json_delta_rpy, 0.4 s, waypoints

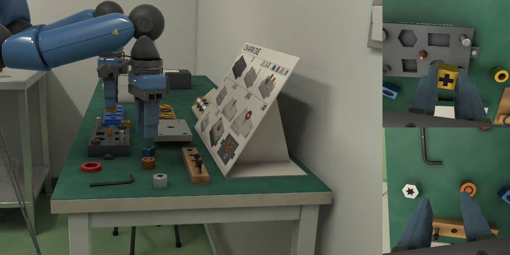R 511 -253 105, 0 1 -100, -35 94 0, 38. L 423 -1 112, 0 1 -100, 12 99 1, 25. Base. Camera 489 -1188 361, 12 96 -26, 99 -12 2

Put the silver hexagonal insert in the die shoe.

{"right": {"position": {"x": 25.3, "y": -60.8, "z": -31.3}, "rotation": {"roll": -0.5, "pitch": -0.2, "yaw": 6.9}, "grip": 0.45}, "left": {"position": {"x": 22.1, "y": -64.7, "z": -32.0}, "rotation": {"roll": -0.4, "pitch": -0.3, "yaw": 7.0}, "grip": 0.01}, "base": {"forward": -0.1, "left": 0.1, "turn_left": 0.0}}
